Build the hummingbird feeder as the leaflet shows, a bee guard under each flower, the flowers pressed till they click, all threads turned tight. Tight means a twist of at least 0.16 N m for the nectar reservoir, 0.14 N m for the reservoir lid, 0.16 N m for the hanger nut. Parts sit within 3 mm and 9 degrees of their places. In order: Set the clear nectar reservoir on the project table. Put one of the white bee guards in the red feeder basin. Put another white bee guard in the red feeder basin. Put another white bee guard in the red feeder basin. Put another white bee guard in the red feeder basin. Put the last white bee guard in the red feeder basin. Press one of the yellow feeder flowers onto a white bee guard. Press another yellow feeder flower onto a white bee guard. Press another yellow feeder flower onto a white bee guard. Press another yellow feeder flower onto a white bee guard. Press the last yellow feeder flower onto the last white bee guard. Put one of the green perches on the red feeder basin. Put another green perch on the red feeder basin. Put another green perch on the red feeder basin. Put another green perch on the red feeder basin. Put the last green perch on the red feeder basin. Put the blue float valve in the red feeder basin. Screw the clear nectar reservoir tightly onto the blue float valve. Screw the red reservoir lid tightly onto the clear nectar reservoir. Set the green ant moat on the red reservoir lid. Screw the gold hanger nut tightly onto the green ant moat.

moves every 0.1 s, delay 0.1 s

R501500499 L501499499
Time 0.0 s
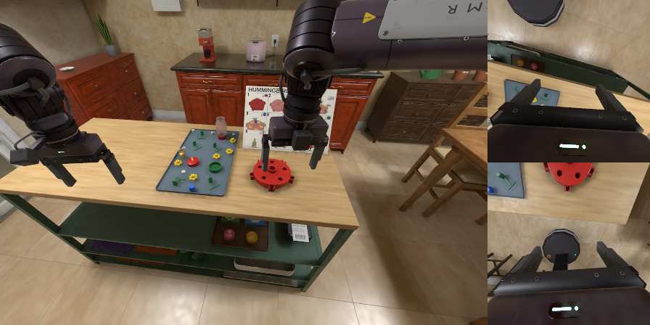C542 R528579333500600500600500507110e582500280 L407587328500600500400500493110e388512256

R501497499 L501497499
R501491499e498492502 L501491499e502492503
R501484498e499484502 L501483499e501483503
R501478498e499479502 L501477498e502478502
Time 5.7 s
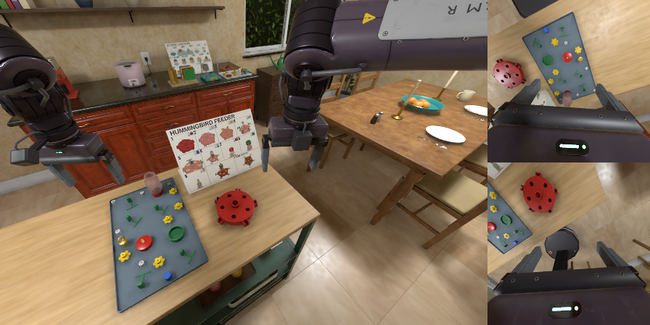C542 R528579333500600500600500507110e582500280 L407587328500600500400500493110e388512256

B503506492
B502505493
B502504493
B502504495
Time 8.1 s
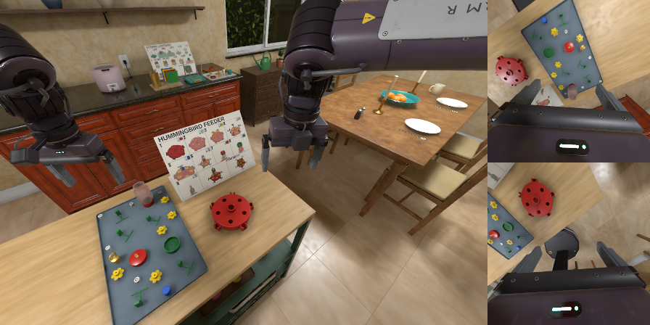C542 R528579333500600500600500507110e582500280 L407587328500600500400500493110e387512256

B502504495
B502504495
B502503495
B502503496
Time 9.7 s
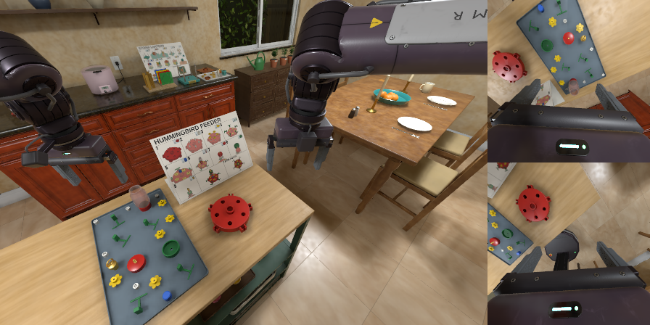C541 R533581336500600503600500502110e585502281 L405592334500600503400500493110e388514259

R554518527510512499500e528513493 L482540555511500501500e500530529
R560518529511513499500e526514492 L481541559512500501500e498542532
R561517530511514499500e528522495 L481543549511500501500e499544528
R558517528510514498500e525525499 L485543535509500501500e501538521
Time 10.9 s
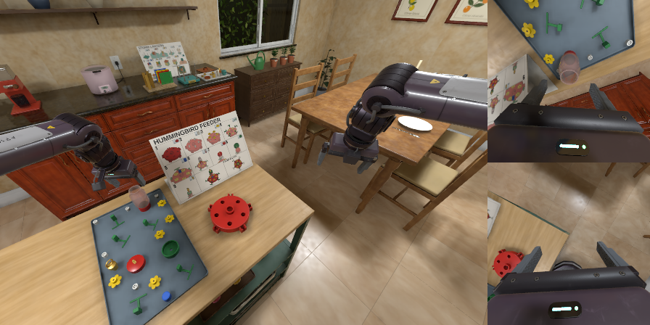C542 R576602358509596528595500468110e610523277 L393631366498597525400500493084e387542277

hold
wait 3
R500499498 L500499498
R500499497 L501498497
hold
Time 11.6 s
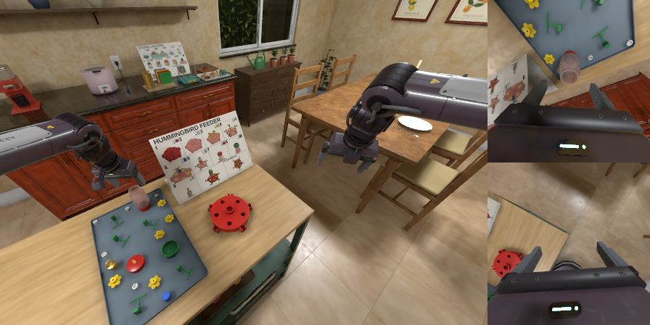C542 R576601358509596528595500468110e610523277 L393631366498597525400500493084e387542276

hold
hold
L499503500
L499507502
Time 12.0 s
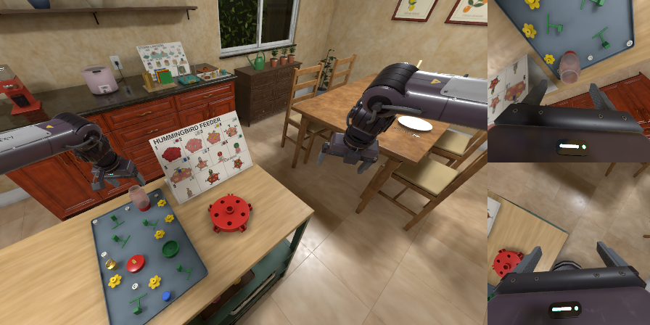C542 R576601358509596528595501468110e610523276 L393631366498597525400500493084e387542276

L499514503
L500520503
L500525500
L500527499
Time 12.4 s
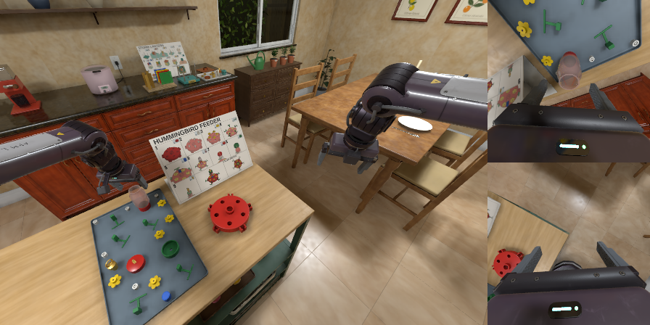C542 R576601358509596528595501468110e610523276 L393638367498597524400500493084e388545279

L500526498
L500522498500500500470
L501515499
L501508499
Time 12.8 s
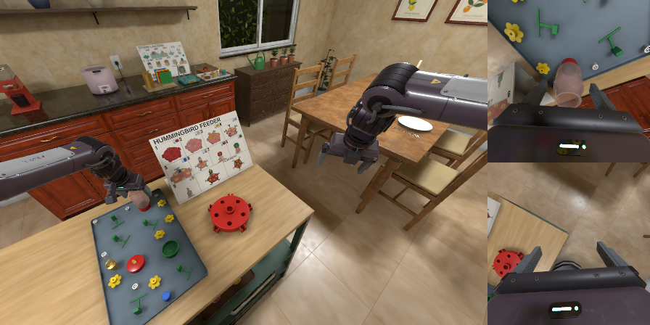C542 R576601357509596528595500468110e610523276 L393649367498597524400500493084e390551281

L500503499
hold
L500499498
hold
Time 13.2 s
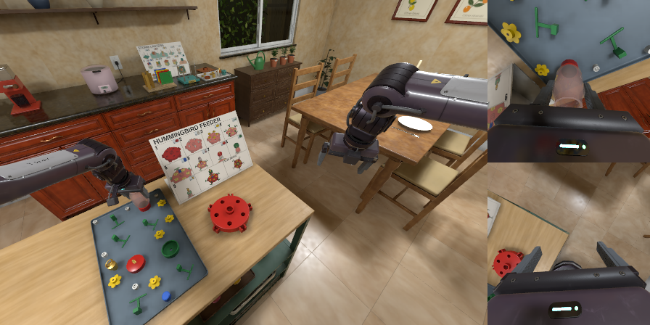C542 R576601357509596528595501468110e610523276 L393651367498597524400500493057e390552281

hold
hold
L500491499e503494503
L500482499
L500472497
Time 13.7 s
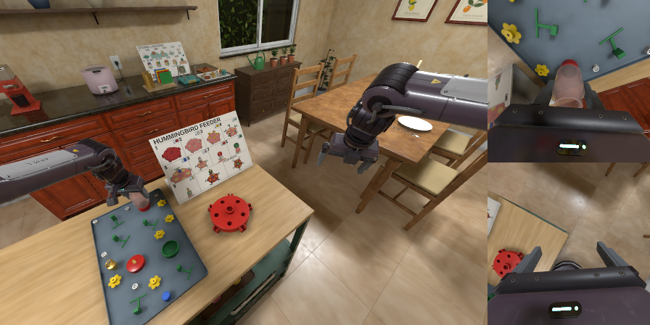C542 R576601357509596528595501468110e610523276 L393650367498597524400500493057e390551281

L498468493
L493475483
L486488470
L478496456e473497461
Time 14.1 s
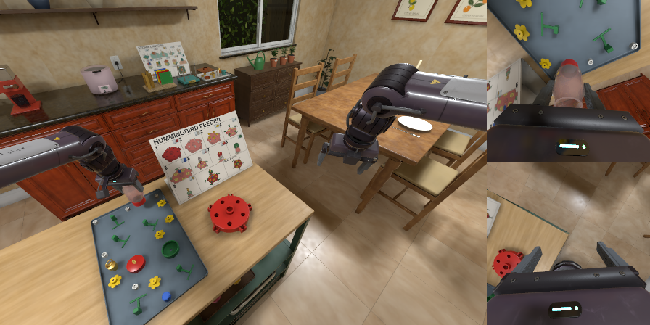C542 R576602357509596528595501468110e610524276 L391639364498597524400500493057e385546276

L473499445500500499500e470503450
L470500439e471513442
L469499437500500500500e477516439
L468499437e485515439
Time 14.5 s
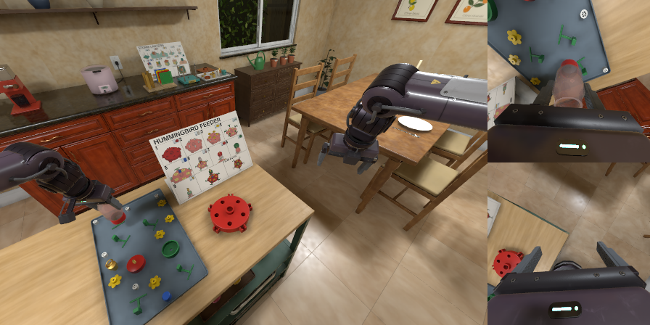C542 R576602357509596528595501468110e610524276 L380638341499597525400501493057e372548253

L469500437
L470500438
L470500439
L473503444
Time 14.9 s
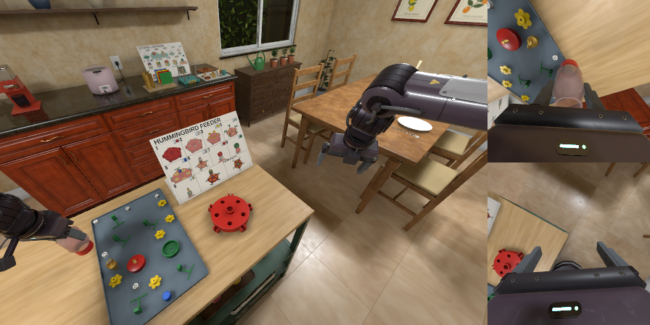C542 R576602358509596528595500468110e610524277 L366638314499597525400500493057e368557224

L477509452
L484519466
L491526480
L497525491
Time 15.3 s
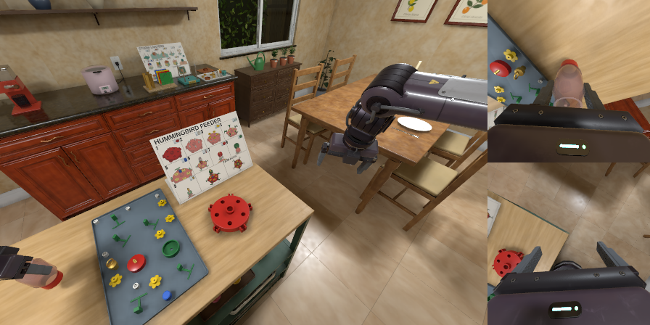C541 R576601358509596528595500468110e610524278 L355643294499597525400500493057e372563206

L499519497
L501511499
L501504499
L501501498
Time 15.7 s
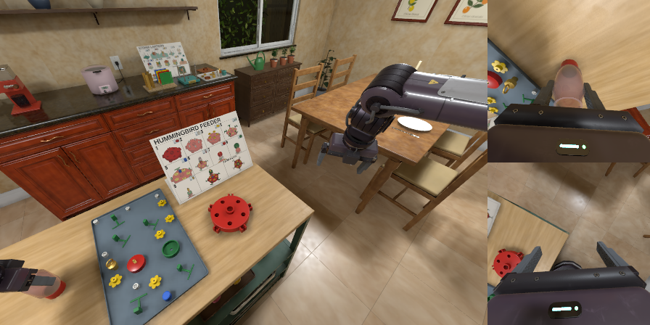C542 R576602358509596528595500468110e610524277 L354652291499597525400500493057e372563205

L501501499
hold
hold
L501501499500500499523
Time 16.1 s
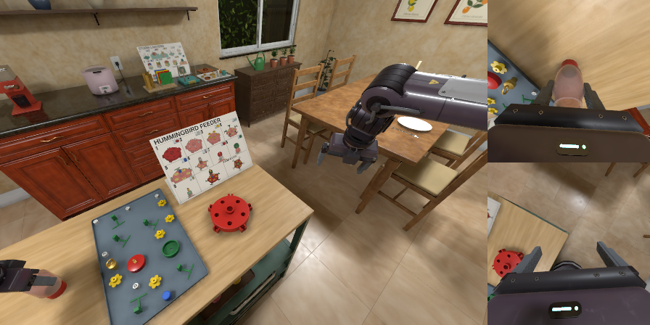C541 R576602358509596528595501468110e610524278 L354652292498597525400500493057e372563206

hold
hold
hold
hold
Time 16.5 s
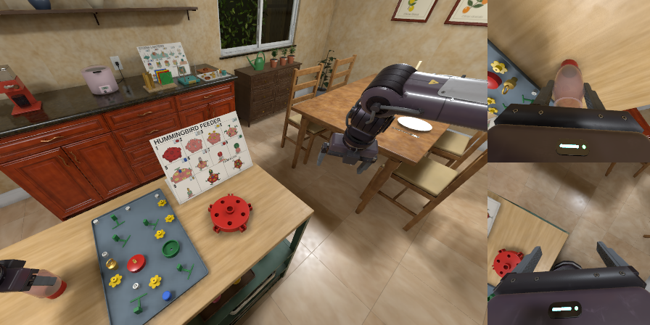C541 R576602358509596528595500468110e610524278 L354653292499597525400500493061e372563206

hold
hold
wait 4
L501498499
hold
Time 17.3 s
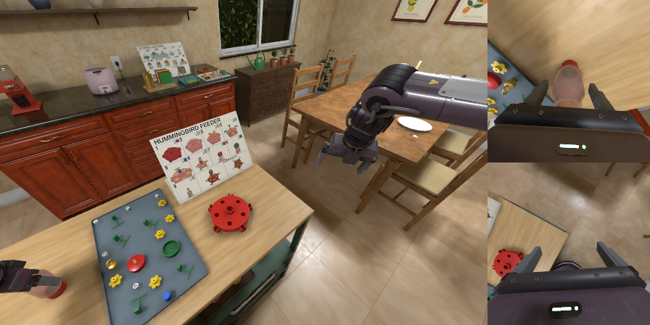C542 R576602358509596528595500468110e610524277 L354653292499597525400501493080e372563206

hold
hold
L501492499500500501500
L501482499
L502469499
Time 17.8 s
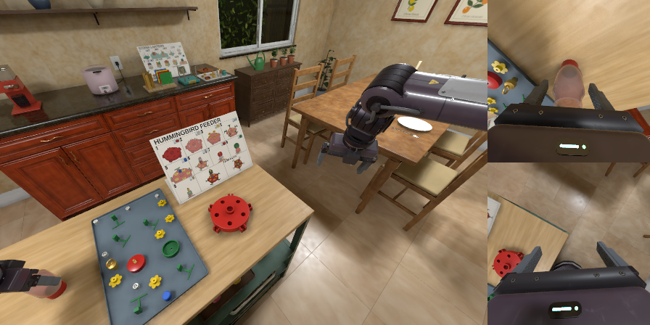C542 R576602358509596528595500468110e610524277 L354651292499597525400500493080e372563205

L502460499
L503466501500503500500
L505477504500507500460
L511488510500515500460e495488511
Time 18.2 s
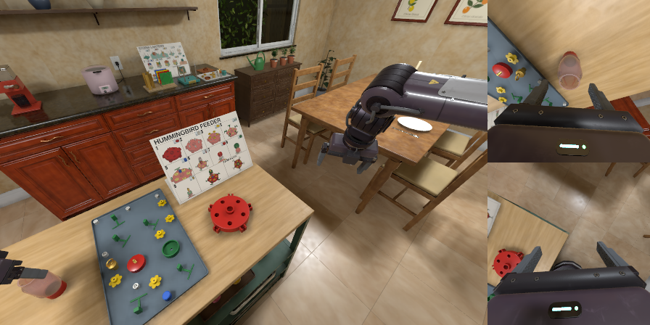C541 R576602358509596528595500468110e610524278 L355637292499597525400500495080e373562203

L518497516500524500460
L525503522499534500460
L528504527500541500466
L530509527500543500500
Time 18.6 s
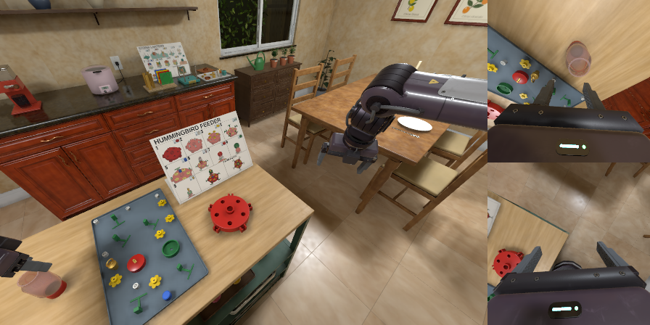C541 R576601358509596528595500468110e610524278 L362635299508597523405500531050e370558211

L530514526500543500500
L528517525500541500500
L525517522501537500500
L519517516501529500500
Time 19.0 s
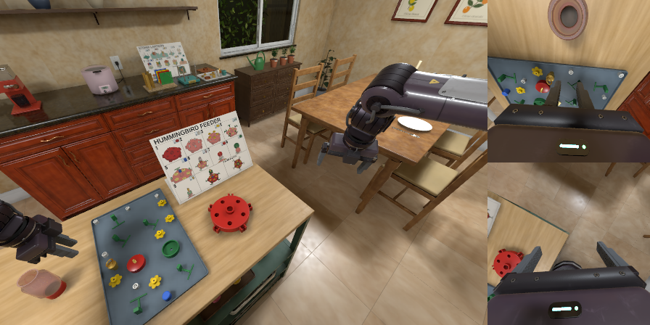C542 R576601358509596528595500468110e610523277 L374641311520597513443501582030e368555230

L513517510500519501500
L506517504500510501500
L502516501e502500512
L501511499e502500507
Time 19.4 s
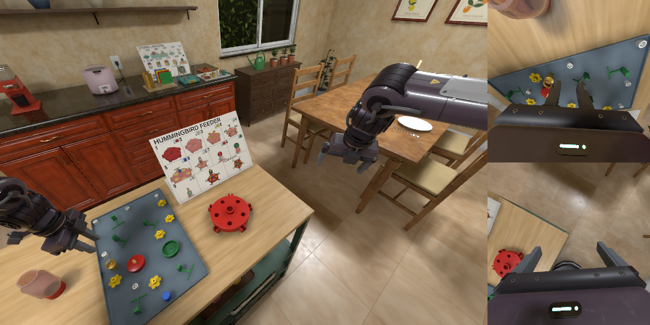C542 R576601358509596528595500468110e610523277 L380649316523597506473500596030e369556242

L500506499501500500500e501499504
Le501499503
hold
hold
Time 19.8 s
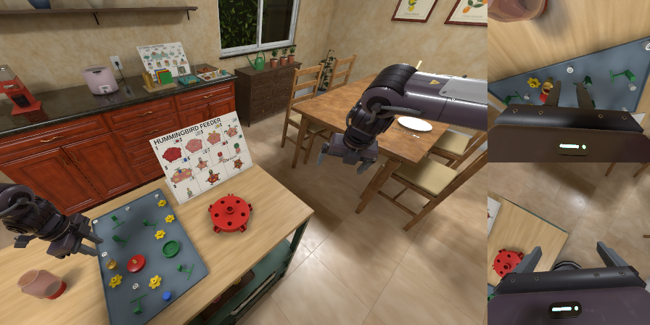C542 R576602358509596528595500468110e610524277 L380653316523597507473500596030e369556243

L501499499
L501499499500500500494
L501497499
L500496499
hold
L499499499
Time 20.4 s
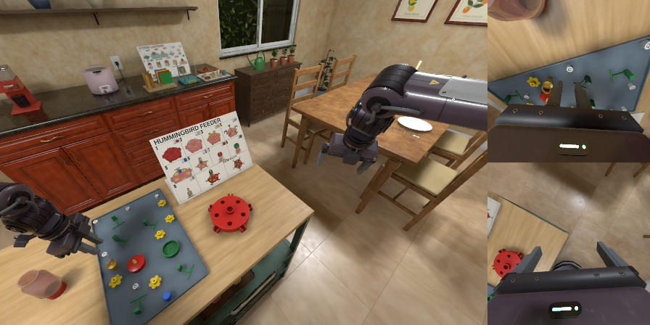C542 R576602358509596528595500468110e610524277 L380653316523597507473500596024e369556243

L498502499500499500500
L499503499
L500503499
hold
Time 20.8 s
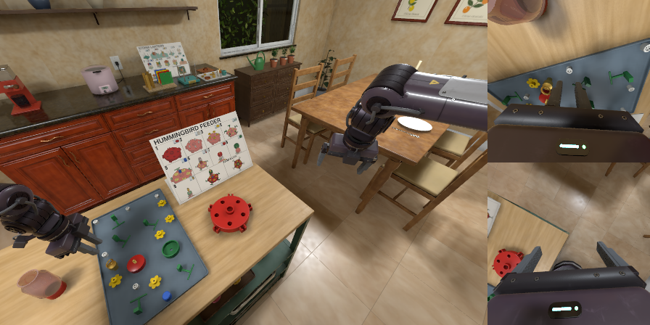C542 R576602358509596528595500468110e610524277 L379654317524597507472500596024e369556243

L501500499
hold
hold
L500502499
L500506499
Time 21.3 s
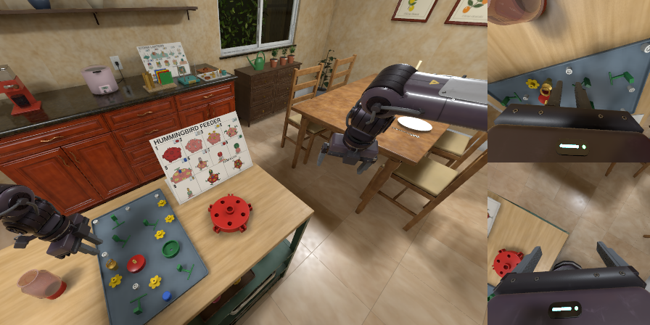C542 R576602358509596528595500468110e610524277 L379654317524597507472500596024e369556244

L501512498500501500500
L501517499
L501519499
L501518499500500500488
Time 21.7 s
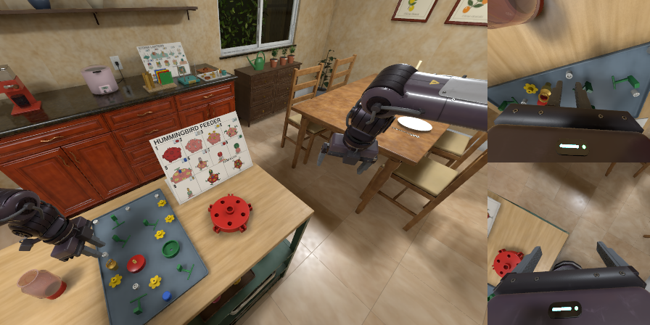C542 R576602358509596528595500468110e610524277 L379660316524597506473500596024e370557246

L501513499
L501507499
L501502499501500500500
hold
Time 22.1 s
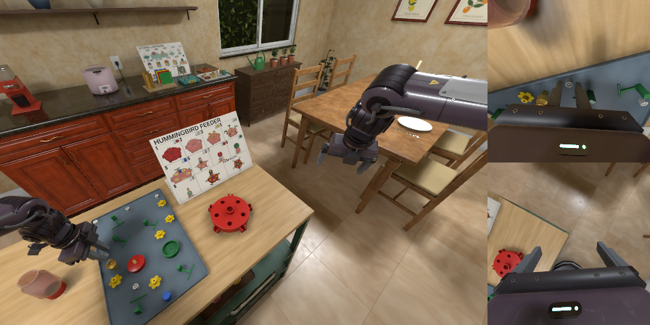C542 R576602358509596528595500468110e610524277 L380666316524597506473500596024e371559248

L500499499
hold
hold
hold
hold
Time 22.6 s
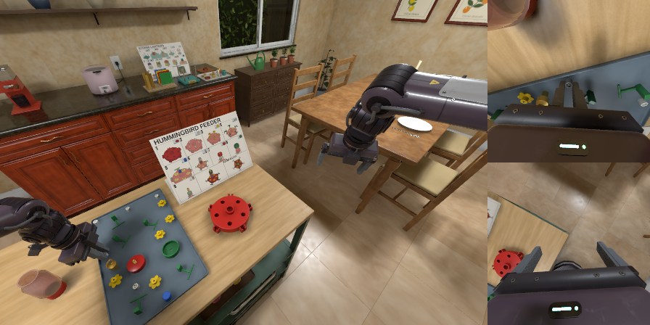C542 R576602358509596528595500468110e610524277 L379666316524597507474500596014e371559248

hold
L501491499
L502482500
L507470502
L515464505
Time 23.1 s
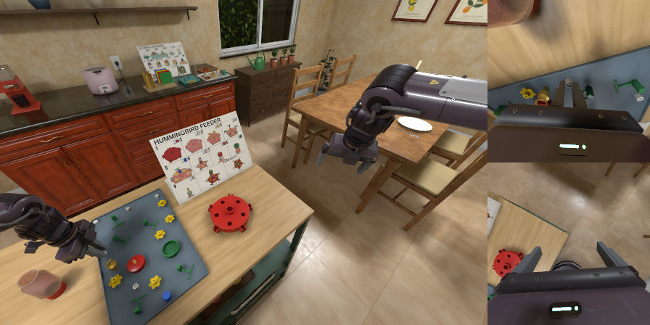C542 R576602358509596528595500468110e610524277 L380661317524597507473500596014e370558246

L527470511
L539482517
L549491522
L556497524e511498533
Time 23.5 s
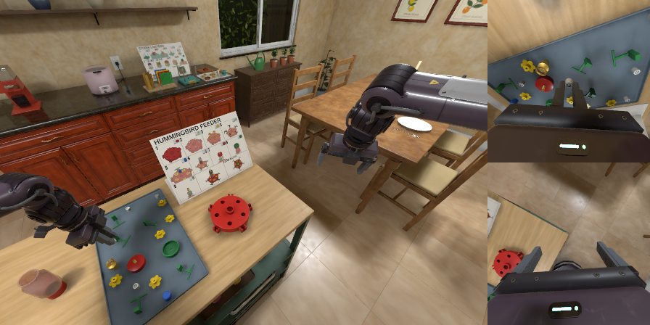C542 R576602358509596528595500468110e610524277 L393650323524597507473500596014e370556248

L558500525
L557499526
L557499524
L557499525
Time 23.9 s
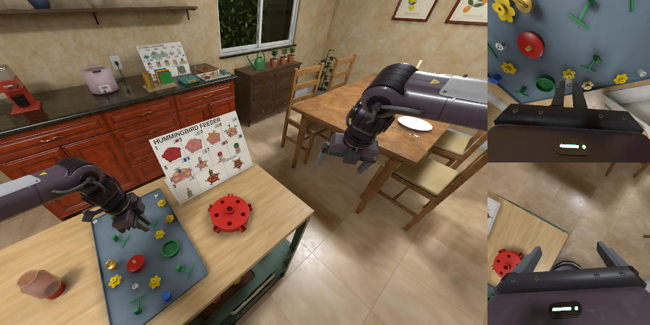C542 R576601358509596528595500468110e610523277 L419650334524597506474500596014e376556262

L557499525e530501542
L557499525
L556499525
L556499525
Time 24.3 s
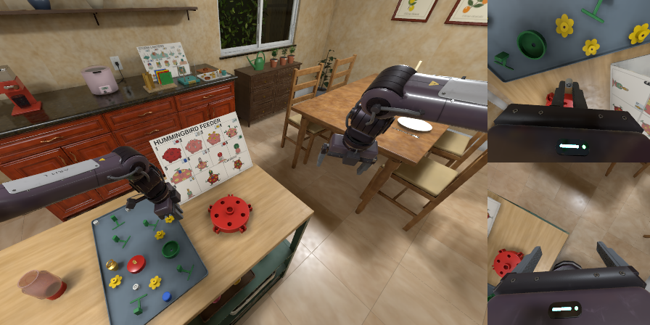C542 R576602358509596528595500468110e610524277 L444651346524597506474500596014e388558279

L556498525
L556499524
L556499525e556502529
L555499525
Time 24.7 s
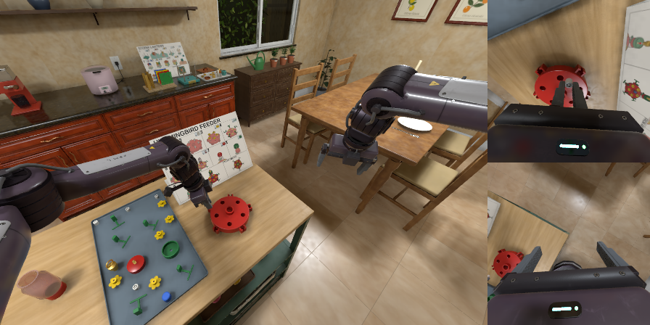C542 R576602357509596528595501468110e610524276 L469651357524597506474500596014e408561294

L550499522501499500500
L543501517
L529505512
L516507507
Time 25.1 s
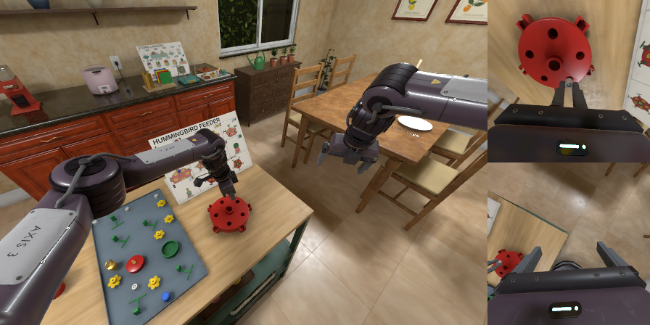C542 R576602357509596528595501468110e609523276 L490651367524597507473500596014e432561302

L506507502
L500505499
hold
hold
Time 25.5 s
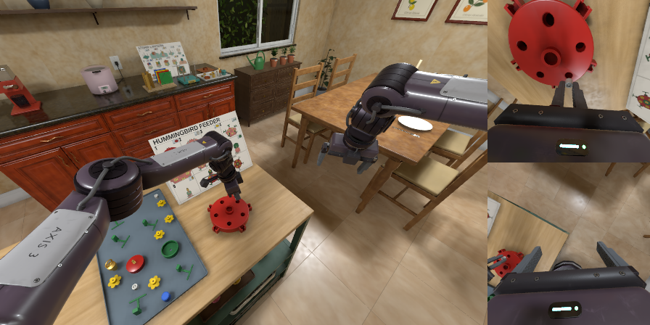C542 R576602357509596528595501468110e609523276 L493654369524597507473500596014e440563302

L500499498
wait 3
L498499498
hold
hold
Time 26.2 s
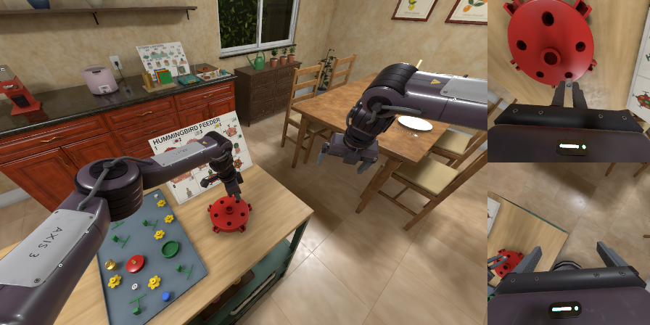C542 R576602357509596528595501468110e609523276 L493654369524597507473500596014e440564302

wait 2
L498499497
L497499497
L497499497
hold
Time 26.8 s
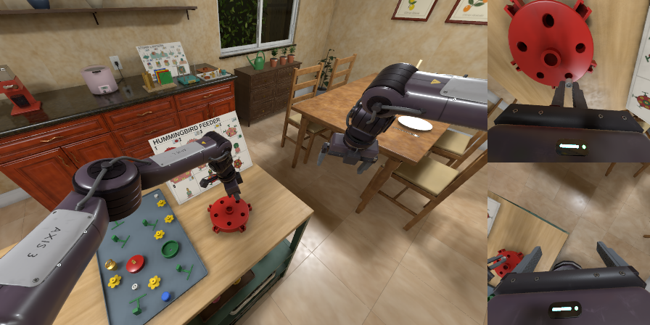C542 R576602357509596528595501468110e609523276 L493654369524597507473500596014e439563302

hold
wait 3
L500501498
L501504498
L501508498
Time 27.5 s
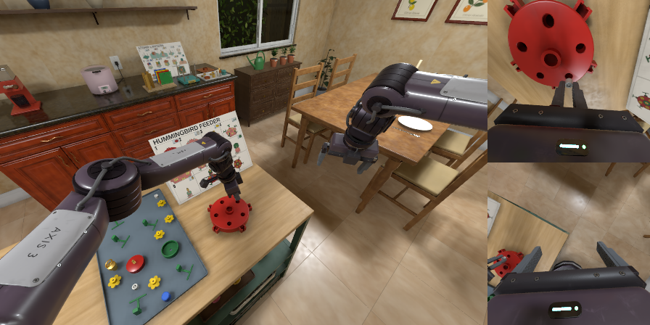C542 R576602357509596528595501468110e609523276 L493654368524597507473500596014e439564302

L501510499
L501511498
L499510498500500499500
L499507498
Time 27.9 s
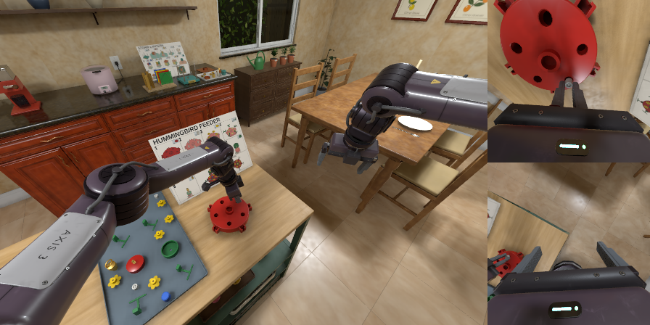C542 R576602357509596528595501468110e609523276 L494659369524597507473500596014e442566302

L499503498500500500509
L499500497
hold
L498499498
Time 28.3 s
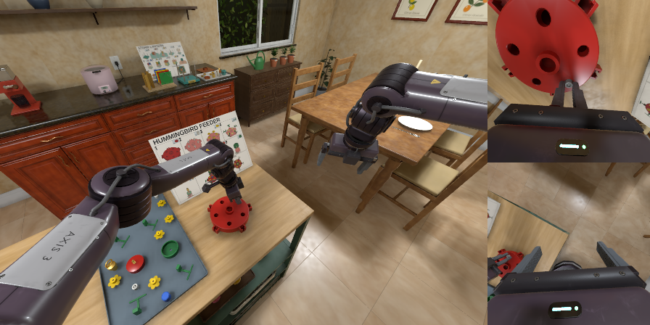C542 R576602357509596528595501468110e609523276 L494661369524597507473500596014e443568302

hold
hold
hold
hold
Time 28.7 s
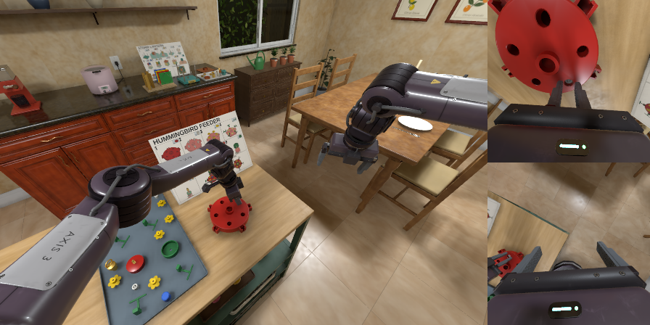C542 R576602357509596528595501468110e609523276 L494661369524597507473500596023e443568302

L499498498
L499491498
L498483497500501500500
L493478492500502500500
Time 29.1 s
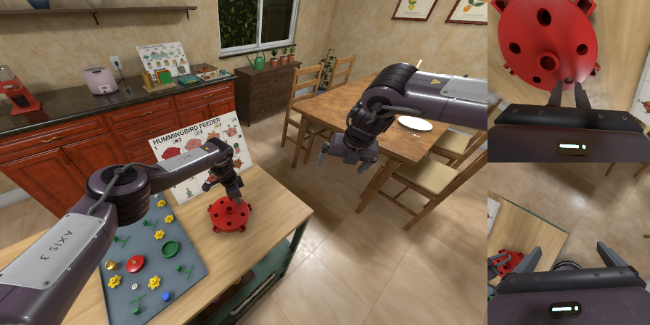C542 R576602357509596528595501468110e609523276 L494658369524597507473500596023e442567302

L488476487500504501507
L478484478499507502500e472486499
L469494468499511502500e462488496
L461499461499513503500
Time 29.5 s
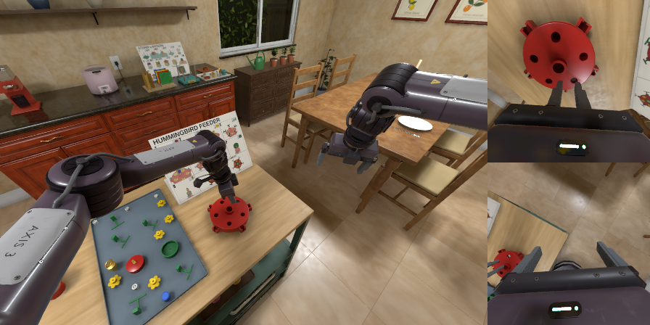C542 R576602357509596528595501468110e609523276 L487651362522597504481500598023e431561302

L456499457499515504500
L455499455500516504500
L455500455500516504500
L455500455500516504500
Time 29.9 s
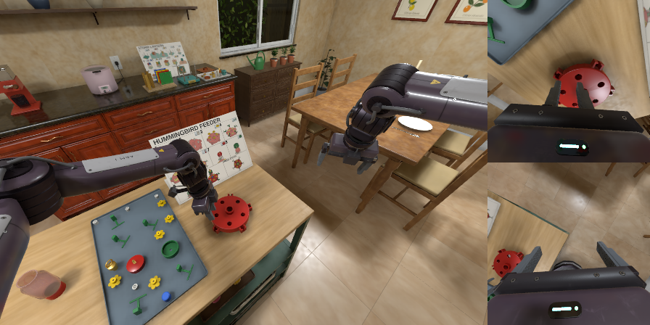C542 R576602357509596528595501468110e610524276 L468651343517599500504499600030e409557295

L456500456500516504500
Re497499503 L455500456500516504500e467491473
L455499457500516504500e468491470
L455500456501516504500e468494465
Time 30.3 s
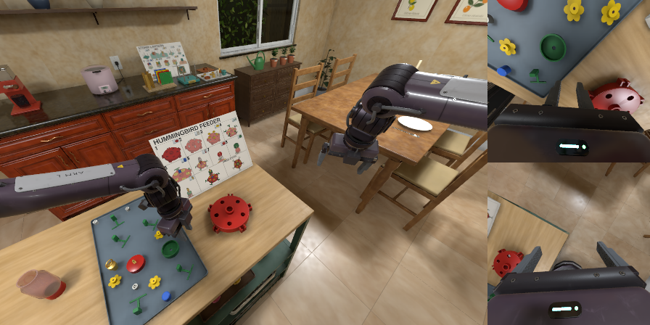C542 R576602358509596528595501468110e610523276 L448651324510599497529500596030e391553283

L455500456501516504500e469495461
L456500457501516504500
L457500458502515504500
L461501461502514503500
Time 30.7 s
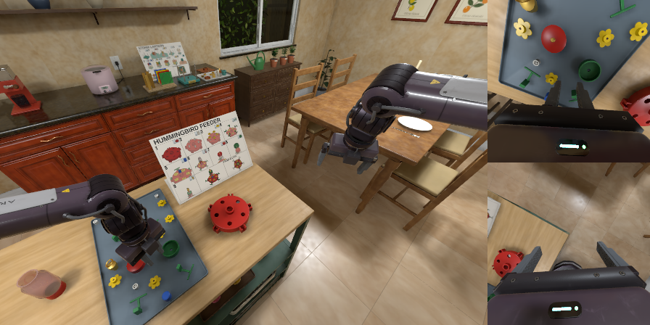C542 R576602358509596528595501468110e610523277 L428651305504600498552500586030e377551265

L466502467501512503500
L476506477501508502500
L486509486501505501500
L494507494500503501500
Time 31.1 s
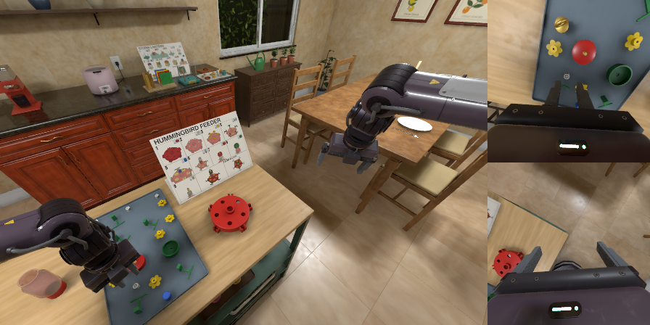C541 R576601358509596528595501468110e610523277 L415653293501600500564500577030e370554245

L499504498
L500502500
hold
hold
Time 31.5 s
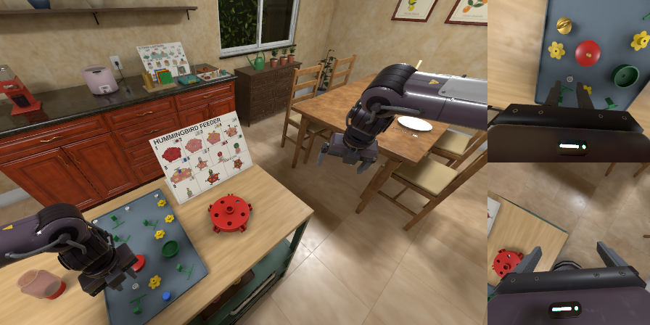C542 R576602358509596528595500468110e609523277 L414655292500600500566500575030e369554243

hold
hold
hold
L502500500
L502500500
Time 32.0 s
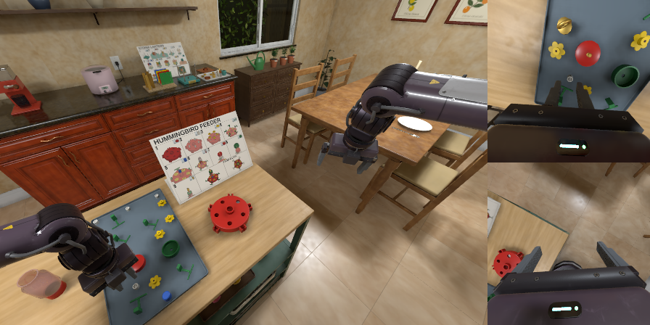C542 R576602358509596528595501468110e610523277 L414655293500600500566500575030e369554243

hold
hold
L501502499
L502506499
